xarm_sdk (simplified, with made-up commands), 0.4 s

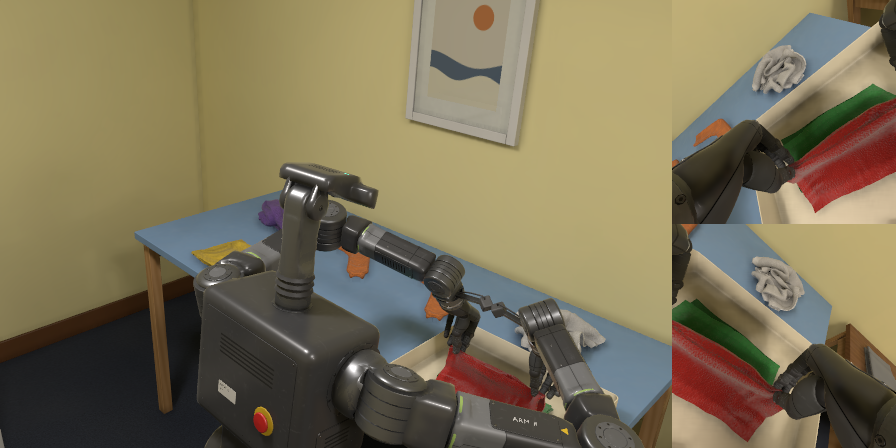R 523 -244 874, -14 0 -99, 99 -1 -14, 0, tips 15 35 124, 21 50 126, 5 49 126, -13 47 122, -27 49 109. L 526 -40 874, -14 0 -99, -99 0 14, 1, tips 15 -35 125, 21 -52 126, 3 -51 126, -13 -47 122, -28 -49 109. Base. Camera -583 -713 1721, 65 64 -40, 71 -70 3
right.set_servo_cartesian([522.7, -243.8, 874.3, -171.8, 0.2, 89.4])
right.set_gripper_position(0)
right.move_thumb(14.7, 35.1, 124.3)
right.move_index(21.2, 50.2, 125.6)
right.move_middle(5.4, 49.3, 125.5)
right.move_ring(-12.7, 47.1, 121.9)
right.move_little(-27.2, 49.0, 109.5)
left.set_servo_cartesian([525.9, -40.0, 873.8, 171.8, 0.2, -90.1])
left.set_gripper_position(11)
left.move_thumb(14.9, -35.5, 125.0)
left.move_index(21.1, -52.1, 126.2)
left.move_middle(3.3, -51.5, 126.0)
left.move_ring(-12.6, -47.0, 121.7)
left.move_little(-27.6, -48.6, 109.3)
base.move(0.0, 0.0, 0.0)

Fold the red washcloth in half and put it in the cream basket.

right.set_servo_cartesian([494.5, -243.8, 897.5, -176.1, 0.2, 89.4])
right.move_thumb(18.3, 66.4, 110.0)
right.move_index(19.2, 31.3, 116.9)
right.move_middle(5.1, 40.4, 120.8)
right.move_ring(-12.7, 47.2, 121.8)
right.move_little(-27.5, 49.5, 109.4)
left.set_servo_cartesian([497.9, -39.9, 897.4, 176.0, 0.3, -90.1])
left.set_gripper_position(0)
left.move_thumb(19.0, -70.1, 108.9)
left.move_index(18.5, -31.5, 117.0)
left.move_middle(4.6, -42.5, 120.7)
left.move_ring(-12.6, -47.7, 121.7)
left.move_little(-27.8, -49.4, 109.3)
base.move(0.0, 0.1, 0.0)
